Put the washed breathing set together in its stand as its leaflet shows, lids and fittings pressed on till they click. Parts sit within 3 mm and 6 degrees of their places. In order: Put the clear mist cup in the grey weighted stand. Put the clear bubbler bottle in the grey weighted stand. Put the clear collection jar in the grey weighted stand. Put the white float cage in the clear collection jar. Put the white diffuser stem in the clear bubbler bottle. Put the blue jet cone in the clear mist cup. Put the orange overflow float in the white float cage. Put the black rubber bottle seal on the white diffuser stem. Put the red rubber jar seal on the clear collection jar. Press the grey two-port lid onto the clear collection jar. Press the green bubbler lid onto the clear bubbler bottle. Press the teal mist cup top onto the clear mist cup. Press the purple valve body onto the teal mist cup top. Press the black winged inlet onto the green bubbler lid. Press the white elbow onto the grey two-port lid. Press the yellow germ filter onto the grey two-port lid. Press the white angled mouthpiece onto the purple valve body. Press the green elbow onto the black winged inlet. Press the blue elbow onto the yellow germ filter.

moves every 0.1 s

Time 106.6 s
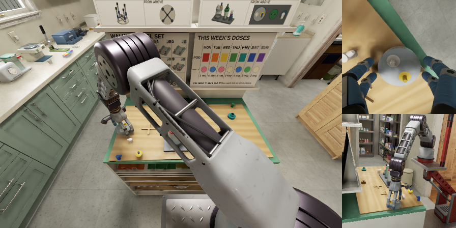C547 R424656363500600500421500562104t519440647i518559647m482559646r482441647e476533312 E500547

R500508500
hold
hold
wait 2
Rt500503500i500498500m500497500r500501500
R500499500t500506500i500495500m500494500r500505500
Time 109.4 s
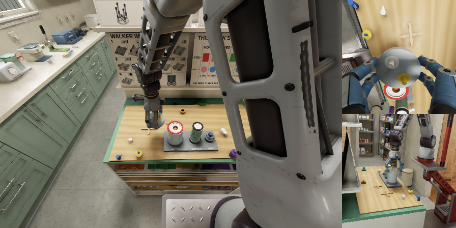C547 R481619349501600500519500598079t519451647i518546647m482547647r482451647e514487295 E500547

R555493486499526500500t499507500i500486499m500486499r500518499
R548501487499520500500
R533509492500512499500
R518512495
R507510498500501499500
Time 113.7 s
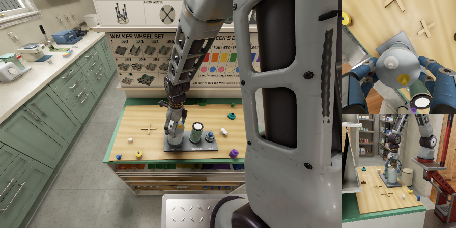C547 R504629344501600499549501587082t519449647i518547647m482548647r482448646e523486299 E500547

Rt500499500i500501500m500501500r500499500
Rt500497500i500503500m500503500r500498500
Rt500493500i500508500m500508500r500494500
R500499501t500493500i500511500m500510500r500492500
R500492500t499496500r500494500
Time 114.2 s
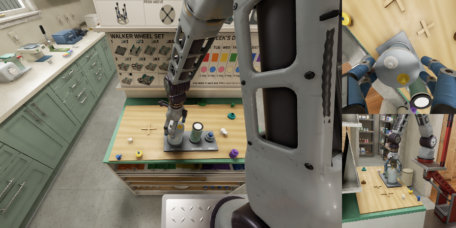C547 R504629344501600499549501587098t519442647i518556647m482556647r482441646e523486299 E500547

R501483501r500498500
R504471507499497499500r500501500
R508464516498493497500
R513470523495485492500
R516483529493477488500
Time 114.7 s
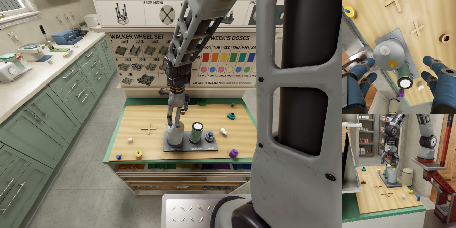C547 R508614352509599495534502594101t518441647i518559647m482558647r482441646e526482293 E500547

R517494532494472485500
R517499530496471484500
R516503529497472484500
R517506529498472484500
R517508528500472484500
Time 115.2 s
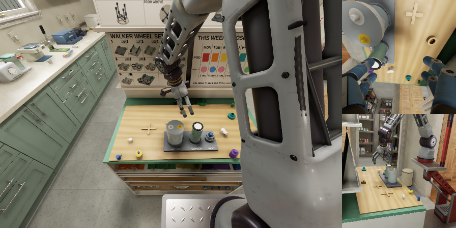C547 R518614368538592501484506599101t518441647i518559647m482558647r482441646e521490303 E500547

R516510528502472484500
R516511527504471484500
R517513526505471485500
R517515524507472485500
R517516524508472486500
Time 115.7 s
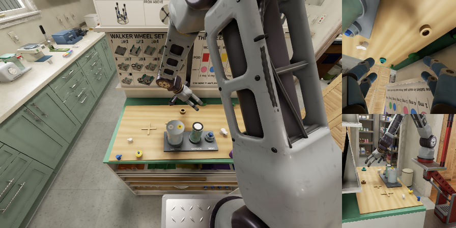C547 R527619382554579529443509582101t518441647i518559647m482558647r482441646e517496309 E500547

R516517522509472488500
R516517521510473489500
R518523525509477492500
R522530532507481494500
R526535537505488497500
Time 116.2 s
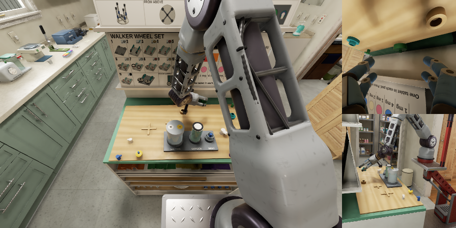C547 R538631400547560565414513550101t518441647i518559647m482558647r482441646e520505320 E500547

R527537539
R527538538
R525535535
R520528527
R514520519
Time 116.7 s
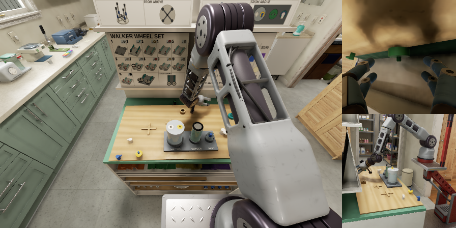C547 R551648418546559566413512549101t518441647i518559647m482558647r482441646e529524336 E500547

R507511510
hold
R500501500
hold
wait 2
R503502502t500503500i500499500m500498500r500503500
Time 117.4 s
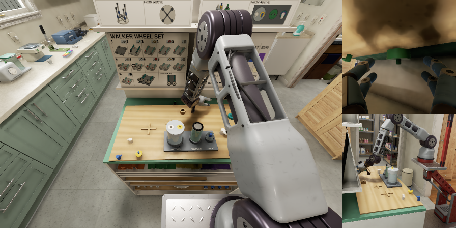C547 R552650420545560566413512548101t518441647i518559647m482558647r482441646e530527338 E500547

R505505506t500506500i500495500m500495500r500507500
R507509510t500509500i500492500m500491500r500506500
R508510513501500499500t500505500i500491500m500495500r500506500
R508509512t500501500i500496500m500495500r500506500
R507508509i500496500m500497500
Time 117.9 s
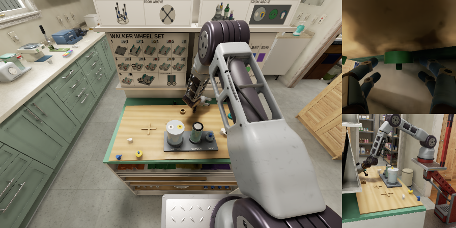C547 R556654425546559567414512549085t518449647i518550647m482551647r482449646e533533341 E500547

R505506506t500501500m500497500
R503505505t500503500r500501500
Ri500496500m500495500r500505500
Rt500510500i500485499m500484499r500516500
Rt500501500i500501500m500501500r500499500
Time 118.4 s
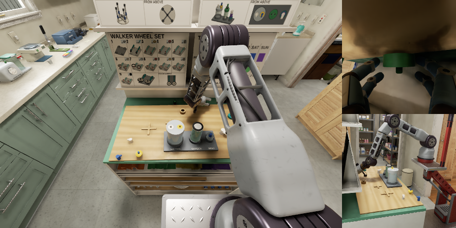C547 R557656427546559567414512549075t518453647i518544647m482543647r482457646e534535342 E500547

Ri500504500m500505500
Ri500508500
Rt500499500i500499500m500498500r500502500
R500499500t500504500i500493500m500492500r500508500
Rt500508500i500490500m500489500r500511500
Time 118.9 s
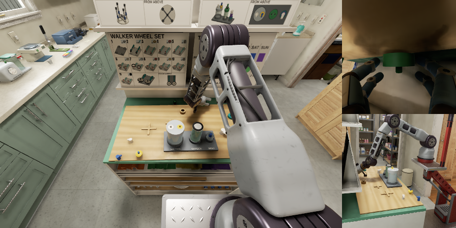C547 R557655427546559567413512549072t518454647i518543647m482542647r482458646e534535342 E500547

R500499500t500510500i500488500m500489500r500512500
Rt500511500i500488500m500488500r500512500
Rt500507500i500493500m500489500r500510500
Rt500507499i500489498m500492498r500508498
Rt500515496i500475493m500482494r500517494
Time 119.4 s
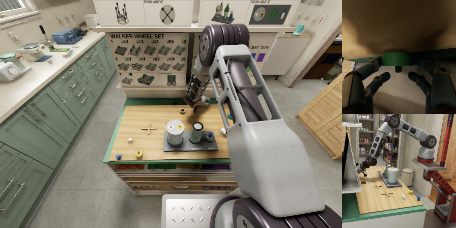C547 R557655427546559567413512549059t518461647i518537647m482526646r482474645e534535342 E500547

Rt500524494i500464488m500474490r500526490
Rt500524494
R497496496t500529492i500462487m500484494r500516494
R493490491m500494498r500507498
R487482482t500528493r500506499
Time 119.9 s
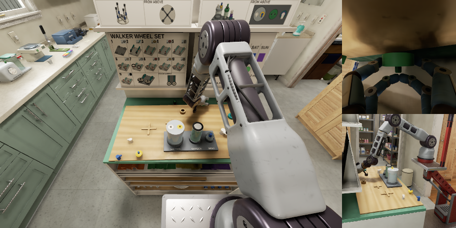C547 R555652424546558567413512549057t518462646i518535646m482506639r482494639e533532340 E500547

R482476473
R478469466
R476466463
R478465460500503500500
R481465458501507500500
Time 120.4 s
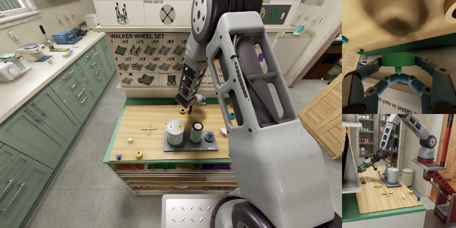C547 R544635405547558566415511551057t518462646i518535646m482506639r482494640e525514329 E500547

R486469461502516499500
R490475466503525499500
R492481469504530499500
R493482469504531498500
R492483469503532497500
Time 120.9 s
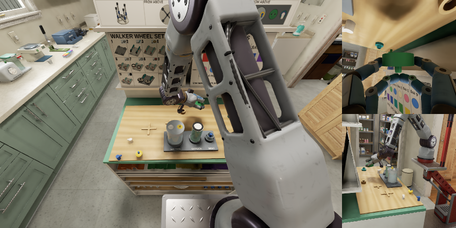C547 R539623386573554541447508584057t518462646i518535646m482507639r482494640e513506319 E500547

R492483469503532497500
R493485468503531497500
R494486468503531496500
R493487468502532496500
R493488467502532496500
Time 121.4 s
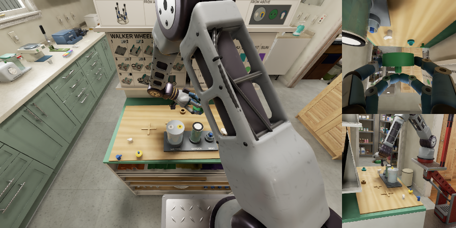C547 R536615367587549497501504600057t518462646i518535646m482507639r482494640e507509318 E500547

R495489467502531496500
R495492466501531495500
R495497465500528496500
R494503464500524496500
R496509472500516498500
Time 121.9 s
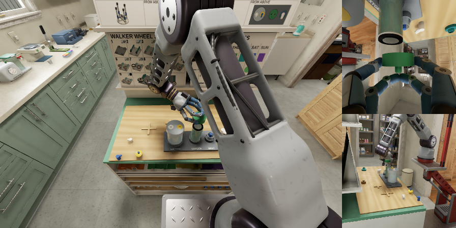C547 R533613347580543457547501588057t518462646i518535646m482506639r482494640e508512321 E500547

R498515484
R500511493
R500505498
R500501500
hold
hold
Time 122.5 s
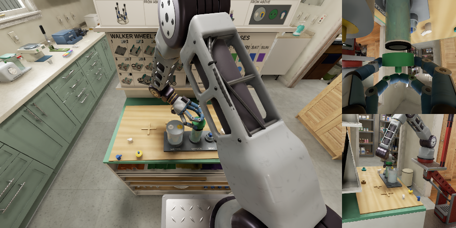C547 R533617344578543455549501587057t518462646i518535646m482507639r482494640e508514322 E500547

R500502500
R500504500
R501505499500500499500
R501506499
R501506500
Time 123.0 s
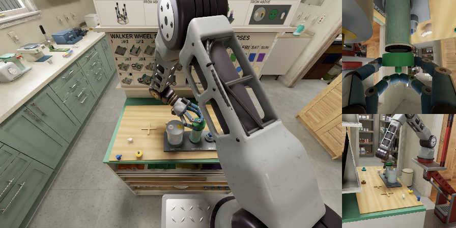C547 R533619344579542455549501587057t518462646i518535646m482507639r482494640e507515323 E500547

R500506500
R500506500
R500506500
R500505500
R500505500
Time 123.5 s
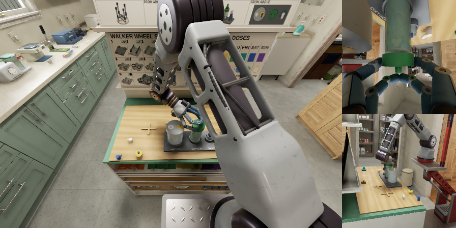C547 R533622344579542455549501587057t518462646i518535646m482507639r482494640e507517324 E500547

R500505500
R500506500
R500506500
R500506500
R500505500
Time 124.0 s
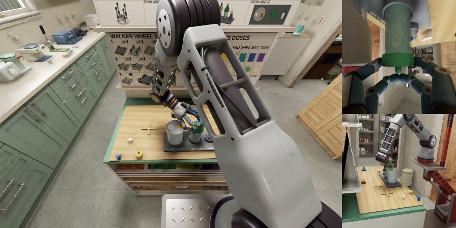C547 R533625344579542455549501587057t518462646i518535646m482506639r482494640e506520326 E500547

R500506500
R500508500
R500509500
hold
R500500500500500500500
